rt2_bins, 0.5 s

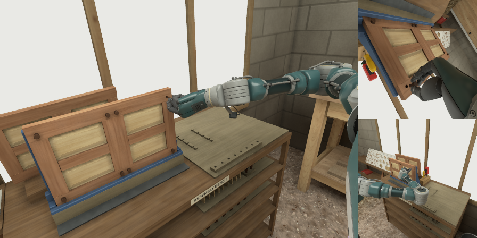R 582 -249 316, 94 -32 8, 31 81 -49, 4, tips 15 36 124, 24 55 126, 6 55 125, -10 43 56, -22 41 51. Base. Camera 174 297 567, 53 -73 -43, -83 -55 -8

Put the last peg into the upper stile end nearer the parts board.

0 136 123 128 128 128 128 255 128 128 128 128 128 128 128 128 128 128 128 128 128 128 128 128 128 128
